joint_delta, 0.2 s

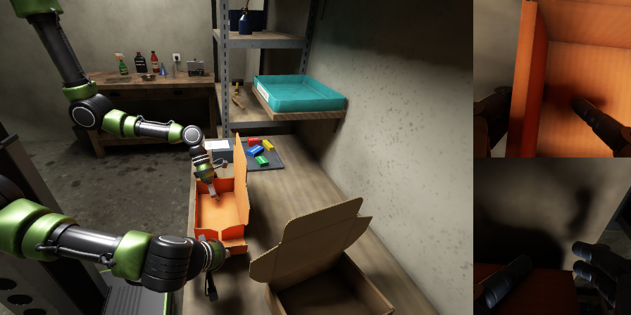R joints 18 -6 89 45 -59 144, 456 -218 40, -4 42 -91, -98 -19 -4, 44, tips 0 -31 146, 12 30 147, -12 30 147. L joints -13 1 81 36 -64 84, 515 81 23, 30 6 -95, -2 -100 -7, 43, tips 0 31 145, 12 -30 147, -12 -30 147. Torso joints 816. Base. Camera 470 -558 599, 16 82 -55, 98 -18 1

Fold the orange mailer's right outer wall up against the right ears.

R531496502625440327500t500499500i500500500m500500500 L494504487492508504505t500509502i500503499m500505499 B500500500
